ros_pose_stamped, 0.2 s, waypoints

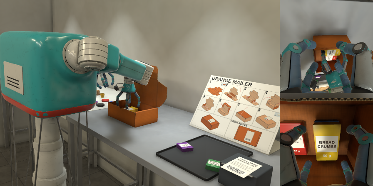R 493 27 73, 0 1 -100, 76 65 1, 103, tips 0 -58 123, 58 0 123, 0 58 123, -58 0 123. L 454 183 166, 13 -34 -93, 73 66 -15, 56, tips 0 35 123, 35 0 123, 0 -35 123, -35 0 123. Base. Camera -454 -991 448, 70 68 -21, 71 -71 4
right_pose: {position: {x: 0.4932, y: 0.0273, z: 0.0733}, orientation: {x: -0.417, y: -0.909, z: -0.004, w: 0.001}}
right_gripper: {position: 0.1028}
right_thumb: {thumb_x: 0.0000, thumb_y: -0.0579, thumb_z: 0.1228}
right_index: {index_x: 0.0583, index_y: 0.0000, index_z: 0.1230}
right_middle: {middle_x: 0.0000, middle_y: 0.0584, middle_z: 0.1232}
right_ring: {ring_x: -0.0580, ring_y: 0.0000, ring_z: 0.1233}
left_pose: {position: {x: 0.4539, y: 0.1829, z: 0.1656}, orientation: {x: 0.387, y: 0.903, z: -0.135, w: 0.127}}
left_gripper: {position: 0.0564}
left_thumb: {thumb_x: 0.0000, thumb_y: 0.0349, thumb_z: 0.1230}
left_index: {index_x: 0.0352, index_y: 0.0000, index_z: 0.1228}
left_middle: {middle_x: 0.0000, middle_y: -0.0349, middle_z: 0.1230}
left_ring: {ring_x: -0.0352, ring_y: 0.0000, ring_z: 0.1231}
base: {forward: 0.0000, left: 0.0000, turn_left: 0.000}

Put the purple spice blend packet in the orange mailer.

right_pose: {position: {x: 0.4866, y: 0.0089, z: 0.1054}, orientation: {x: -0.410, y: -0.912, z: -0.003, w: 0.000}}
right_gripper: {position: 0.1025}
right_thumb: {thumb_x: 0.0000, thumb_y: -0.0578, thumb_z: 0.1228}
right_index: {index_x: 0.0579, index_y: 0.0000, index_z: 0.1231}
right_middle: {middle_x: 0.0000, middle_y: 0.0580, middle_z: 0.1232}
right_ring: {ring_x: -0.0579, ring_y: 0.0000, ring_z: 0.1234}
left_pose: {position: {x: 0.4537, y: 0.1828, z: 0.1657}, orientation: {x: 0.387, y: 0.903, z: -0.135, w: 0.127}}
left_gripper: {position: 0.0566}
left_thumb: {thumb_x: 0.0000, thumb_y: 0.0347, thumb_z: 0.1229}
left_index: {index_x: 0.0359, index_y: 0.0000, index_z: 0.1232}
left_middle: {middle_x: 0.0000, middle_y: -0.0353, middle_z: 0.1226}
left_ring: {ring_x: -0.0349, ring_y: 0.0000, ring_z: 0.1230}
